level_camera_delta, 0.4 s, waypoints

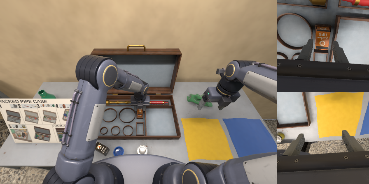R 333 498 304, 0 100 0, 100 0 0, 87. L 10 710 419, 0 100 0, 100 0 -1, 44. Base. Head 0 52. Camera 800, 0 78 62, 100 0 0

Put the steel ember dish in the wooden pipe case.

R500500500 L500493500500500500500 B500500500
